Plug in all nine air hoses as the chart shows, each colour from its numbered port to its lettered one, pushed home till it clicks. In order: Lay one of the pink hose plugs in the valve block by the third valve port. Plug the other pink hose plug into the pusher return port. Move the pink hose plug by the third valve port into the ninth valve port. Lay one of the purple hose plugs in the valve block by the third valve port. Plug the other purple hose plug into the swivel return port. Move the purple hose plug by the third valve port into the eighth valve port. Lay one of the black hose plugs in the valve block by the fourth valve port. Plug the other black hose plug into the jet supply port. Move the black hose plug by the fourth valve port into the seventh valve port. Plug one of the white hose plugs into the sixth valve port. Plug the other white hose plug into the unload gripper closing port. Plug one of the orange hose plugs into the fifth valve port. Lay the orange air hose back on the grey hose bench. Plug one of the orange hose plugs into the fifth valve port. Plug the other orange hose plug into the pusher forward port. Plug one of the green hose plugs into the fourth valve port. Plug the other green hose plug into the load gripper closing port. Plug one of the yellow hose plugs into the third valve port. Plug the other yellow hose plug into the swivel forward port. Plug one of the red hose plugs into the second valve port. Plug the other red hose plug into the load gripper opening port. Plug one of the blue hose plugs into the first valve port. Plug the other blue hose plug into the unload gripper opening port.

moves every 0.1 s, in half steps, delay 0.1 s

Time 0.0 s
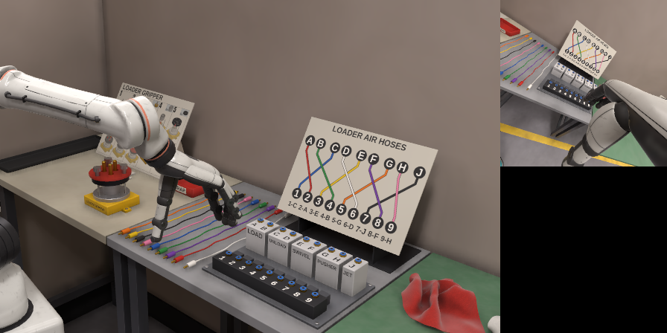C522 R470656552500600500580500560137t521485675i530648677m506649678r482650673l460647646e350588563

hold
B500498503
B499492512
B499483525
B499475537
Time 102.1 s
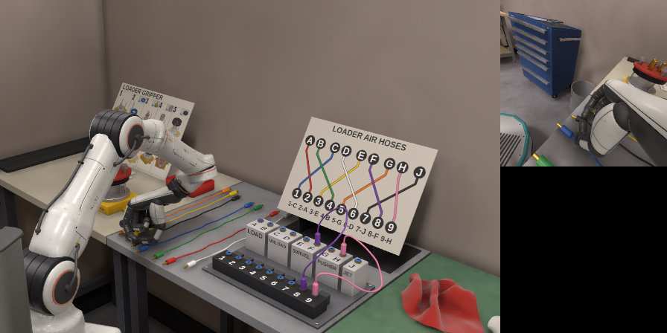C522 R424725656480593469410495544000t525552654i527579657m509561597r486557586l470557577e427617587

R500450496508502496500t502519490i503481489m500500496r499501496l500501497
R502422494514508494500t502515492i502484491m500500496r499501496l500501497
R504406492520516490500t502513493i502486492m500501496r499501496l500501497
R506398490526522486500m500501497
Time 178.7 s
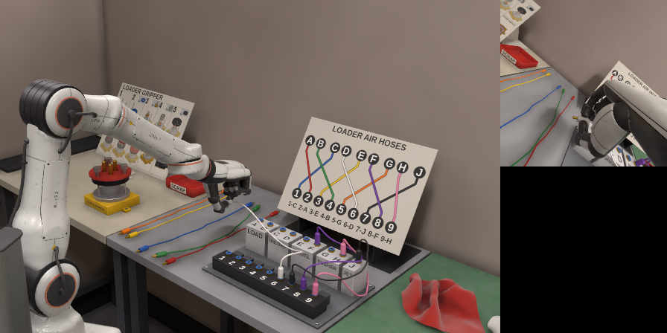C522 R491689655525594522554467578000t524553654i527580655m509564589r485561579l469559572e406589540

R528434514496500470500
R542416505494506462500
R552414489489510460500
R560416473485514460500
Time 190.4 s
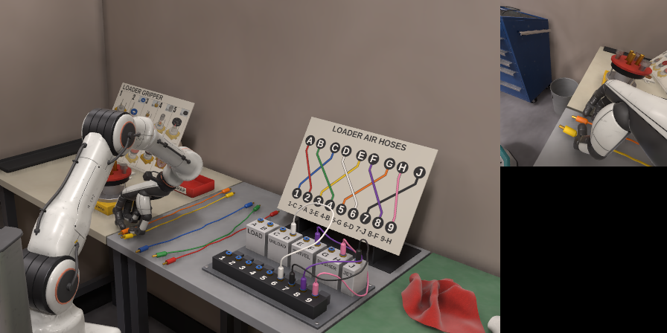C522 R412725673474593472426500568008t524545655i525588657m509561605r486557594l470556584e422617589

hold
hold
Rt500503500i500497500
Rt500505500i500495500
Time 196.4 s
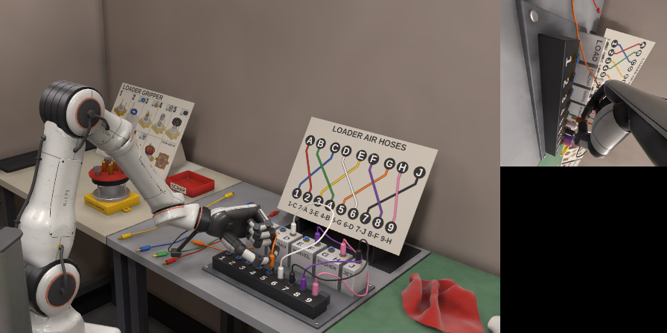C522 R519702597575539447557500582000t524552655i526578657m509565586r485562577l468561570e413592550

R496506506m500500501l501499501
R496508504
R498510500t501514493m500499502r500500501
R500510498
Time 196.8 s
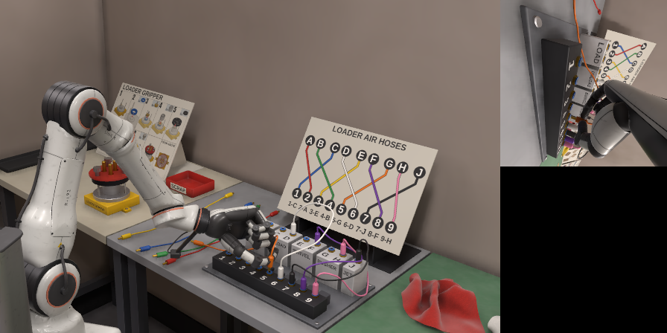C522 R518703597575539447557500582000t525552655i528578657m509564588r486562578l469560571e414593551

R500510498
hold
Rt503517492i502484491l501500501
Rt503519490i502482489
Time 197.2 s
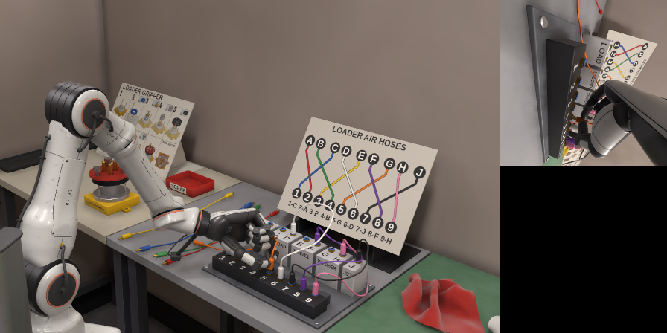C522 R519704598576539448557500582000t524552655i529579658m509564589r486562579l469560571e415593552

Rt504521488i501479486
Rt505524486i500476483
R498500500t507526485i504475483
Rt507527484i506474482
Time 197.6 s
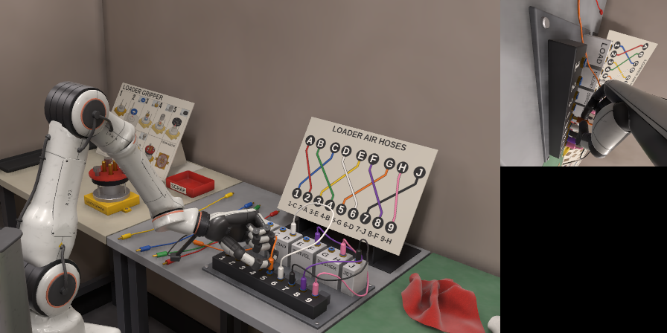C522 R518705597575539448557500582000t522553655i526578658m509564589r486562579l469560572e415593552

hold
R500500500
R498502498504500498500
R496504496508500496500
R496508496506500496500
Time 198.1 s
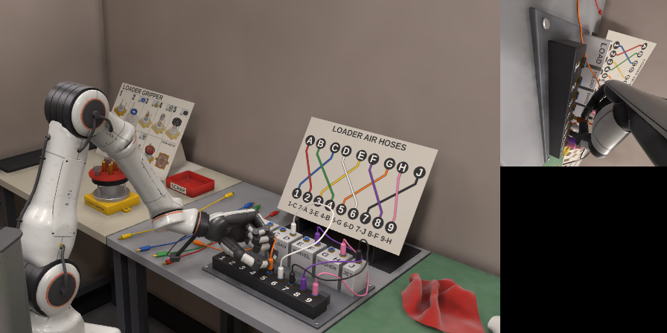C522 R518705597576540449557497582000t522553655i526578658m509564589r486562579l469560572e415593552

R496512496
R496516496
R496516496
R496518496
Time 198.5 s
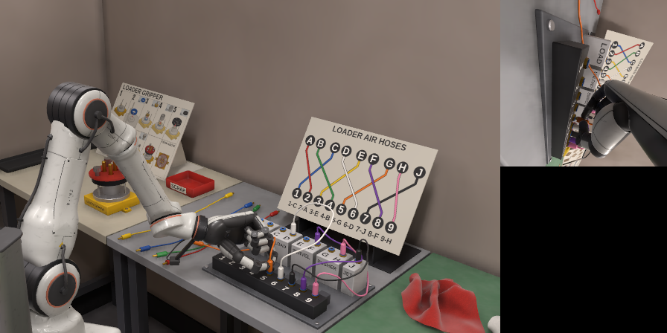C522 R518706597577539449557495582000t522553655i526579658m509564589r486562579l469560572e416594554

R496520494
R496524494t506526485i506474482
R496522494
hold
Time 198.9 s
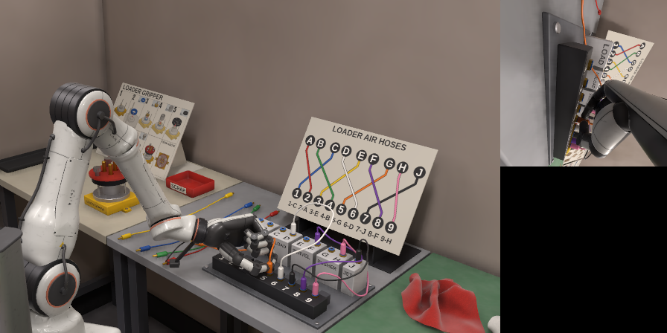C522 R518708597577539449557495582000t521553655i526579658m509564589r486562579l469560572e417594555

hold
R498506496t504514493i503486492
R500498500t501500500i500499500
R500498500t500499500i500501500
R498494500t500498500i500502500
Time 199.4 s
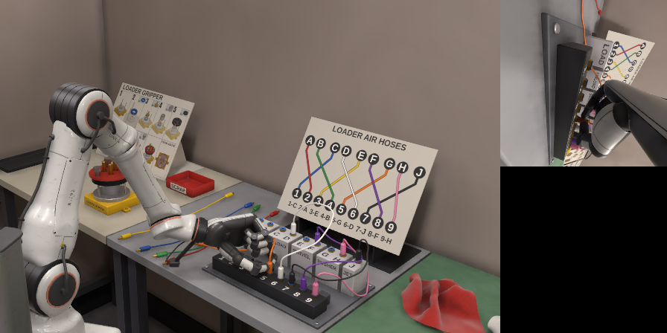C522 R518708597576540449557496582000t521552655i526579658m509564589r486562579l469560572e416594554

R484476508504496498500t500498500i500502500
R466458522510490498500t500497500i500502500
R450452539518486508500t501493500i499508499m500499506r500498505l501498505
R445462549526484518500t502495500i499506499m500499508l500498504
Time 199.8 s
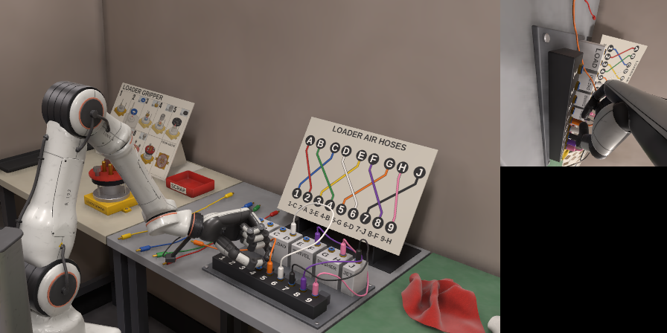C522 R513702601579542455553492585003t521549655i526582658m509564589r486562579l469560572e410591547

R445474557530484526500t502498500i499504499m499501510r500497509l501497508
R445486561530484534500t502500500m499500509r500500506l500499505
R451490561532486538500m500500503r499501505l500500504
R455490557533488540500m500500503r500500503l500500502
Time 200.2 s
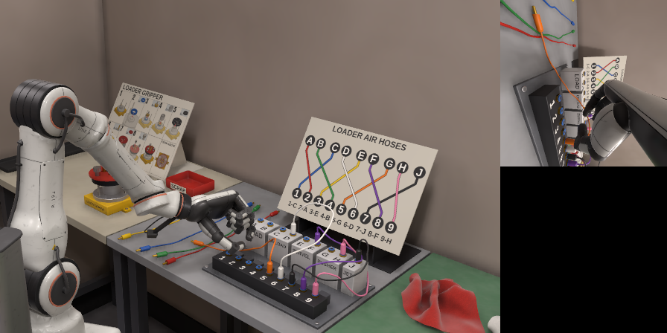C522 R501699615572565476545483587009t524545655i525588657m509563601r486559589l469556580e402588535

R457492555533488542500m500500503l501500502
R459492553531490542500r500499502l501500502
R459492555529490546500m500500502r500499502l501500502
R463494550525490544500m500500502
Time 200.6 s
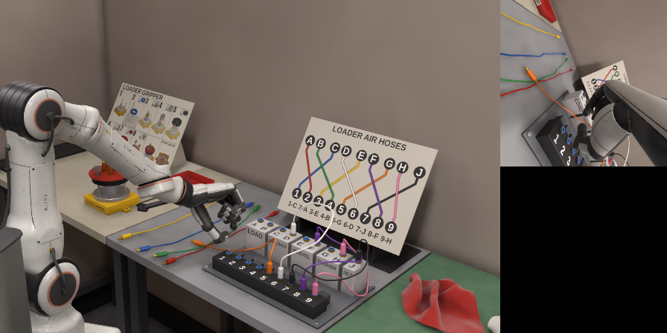C522 R490699628550586497545477586009t524545655i525588657m509562604r486559592l469557583e399588530

R469494544521492540500r500499501l500499501
R474496538516494534500r500499501l500499501
R476494534514494530500m500500501
R473500540512494536500
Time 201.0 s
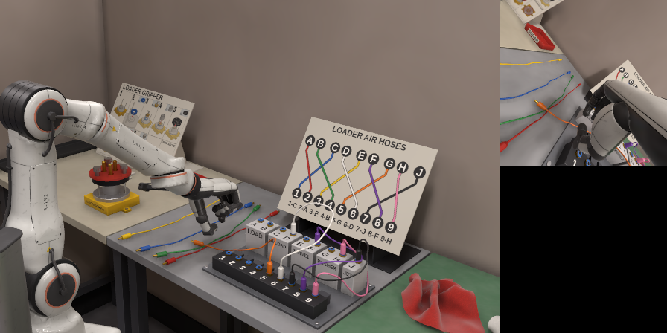C522 R482700638525596512546477586009t524545655i525588657m509562605r486557593l469555585e401588533

R465508550513492544500
R465528552511490548500
R471544550509492548500
R480560538505494544500
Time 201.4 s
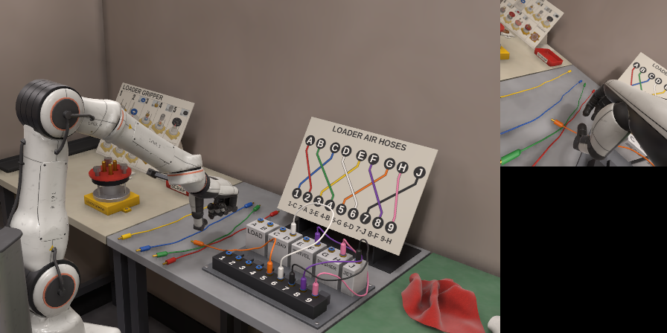C522 R473704649492598520547486587009t524545655i525588657m509562605r486557594l469555585e411590544

R490568524500498538500
R496566512498500528500
R500554504498500514500
R500530502498500506500
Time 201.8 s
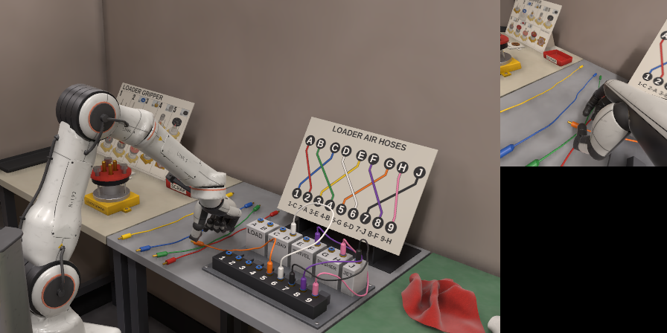C522 R470718654468593518547499588009t524545655i525588657m509562605r486557594l469555585e423596555

R498510500
hold
hold
hold
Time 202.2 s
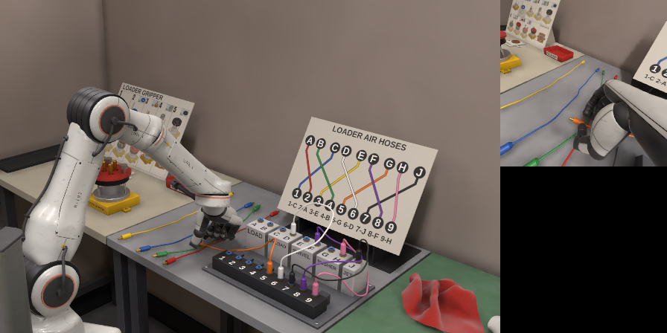C522 R470721654467593517547501588009t524545655i525588657m509562605r486557594l469555585e424597556

R498502500500502498500
R496506500500504498500
R492508500500506498500
R494508498500506498500
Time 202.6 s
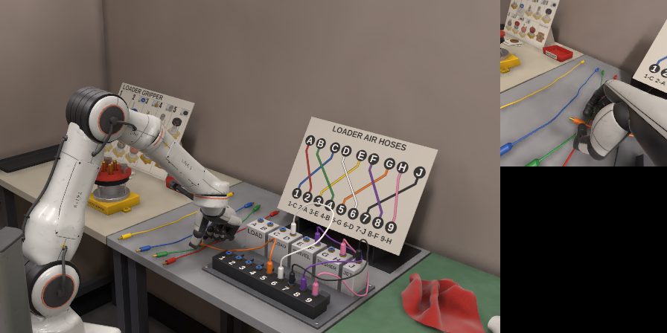C522 R469722654468593518549500587009t524545655i525588657m509562605r486557594l469555585e424597556

R494508498500504498500
R498508498
R498508498
R500506498
